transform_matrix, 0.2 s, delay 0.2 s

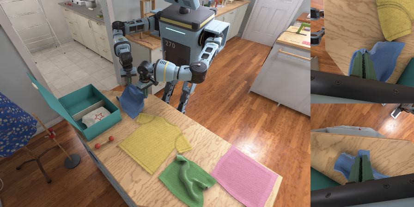R 479 -109 116, -1 0 -100, -80 59 1, 4. L 490 72 118, 0 0 -100, 100 -5 0, 3. Base. Camera 1031 665 818, -52 -49 -70, -68 73 0
right matrix: -0.595 -0.804 -0.010 0.479 -0.804 0.595 -0.001 -0.109 0.007 0.007 -1.000 0.116; gripper: 0.004
left matrix: 0.051 0.999 -0.004 0.490 0.999 -0.051 0.002 0.072 0.002 -0.004 -1.000 0.118; gripper: 0.003
base: 0.000 0.000 0.000

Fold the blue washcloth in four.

right matrix: -0.403 -0.915 -0.007 0.483 -0.915 0.403 -0.002 -0.125 0.004 0.006 -1.000 0.163; gripper: 0.003
left matrix: 0.050 0.999 -0.005 0.496 0.999 -0.050 0.003 0.067 0.002 -0.005 -1.000 0.166; gripper: 0.005
